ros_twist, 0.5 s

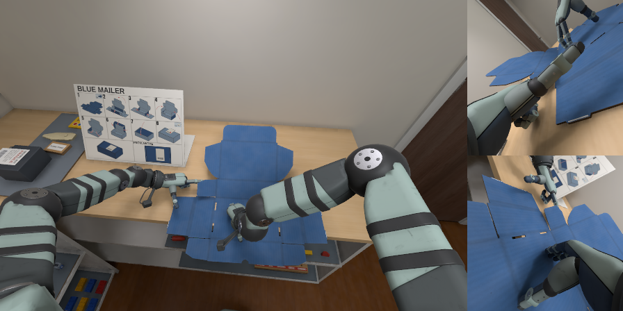R 421 36 837, -3 -1 -100, 90 43 -3, 81, tips 12 -11 103, 18 89 104, 3 88 106, -11 90 102. L 543 230 809, 6 -31 -95, -45 84 -30, 49, tips 103 -16 35, 27 -121 81, 5 -34 54, -8 -32 50. Base. Head 6 49. Camera 127 10 1511, 66 7 -75, 11 -99 0

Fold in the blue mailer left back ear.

right_twist: {linear: {x: 0.001, y: -0.001, z: 0.000}, angular: {x: 0.00, y: 0.00, z: 0.00}}
right_gripper: {position: 0.081}
right_thumb: {thumb_x: 0.000, thumb_y: 0.000, thumb_z: 0.000}
right_index: {index_x: 0.000, index_y: 0.000, index_z: 0.000}
right_middle: {middle_x: -0.001, middle_y: 0.004, middle_z: -0.002}
right_ring: {ring_x: 0.000, ring_y: 0.000, ring_z: 0.000}
left_twist: {linear: {x: -0.003, y: 0.005, z: -0.005}, angular: {x: 0.02, y: -0.01, z: 0.02}}
left_gripper: {position: 0.049}
left_thumb: {thumb_x: 0.000, thumb_y: 0.000, thumb_z: 0.000}
left_index: {index_x: 0.000, index_y: 0.000, index_z: 0.000}
left_middle: {middle_x: 0.000, middle_y: 0.000, middle_z: 0.000}
left_ring: {ring_x: 0.000, ring_y: 0.000, ring_z: 0.000}
cmd_vel: {linear: {x: 0.000, y: 0.000}, angular: {z: 0.000}}
head: {pan: 0.00, tilt: 0.00}
